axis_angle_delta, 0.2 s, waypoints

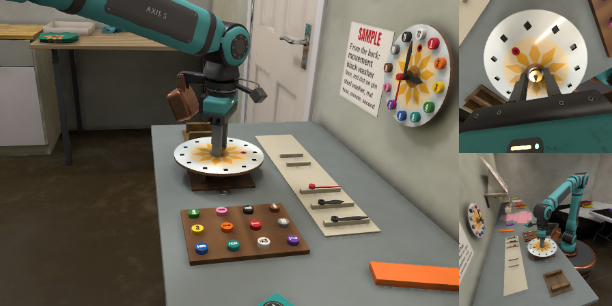R 533 247 65, 0 0 -100, -53 -85 0, 32. Base. Camera 288 -531 414, 30 86 -41, 95 -31 5

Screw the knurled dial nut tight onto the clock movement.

position: 0.0 0.0 0.0; rotation: 0.02 -0.01 1.00 23.5
base: 0.0 0.0 0.0
